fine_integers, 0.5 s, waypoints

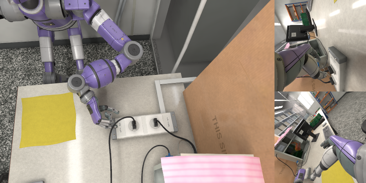R 544 -129 271, 14 96 -25, 94 -21 -26, 96, tips 15 -12 123, 21 106 124, 4 106 125, -13 107 122. L 596 298 92, 18 89 -42, -98 20 0, 29, tips 15 -16 125, 15 -78 126, 6 -44 74, -10 -40 66. Camera 852 292 958, -39 13 -91, 14 99 8
54359,-12867,27098,-16357,-10588,-9917,9600,1492,-1201,12307,2112,10563,12425,393,10631,12533,-1256,10666,12163,59644,29813,9197,-13381,16408,8502,2945,1483,-1625,12477,1492,-7762,12572,636,-4377,7430,-1002,-4050,6560

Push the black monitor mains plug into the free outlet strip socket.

54362,-12869,27081,-16364,-10587,-9918,9600,1492,-1200,12307,2113,10562,12425,393,10631,12533,-1256,10666,12164,57232,25502,11797,-11415,17433,7225,2946,1493,-1633,12479,1488,-7716,12570,635,-4376,7415,-1000,-4051,6500
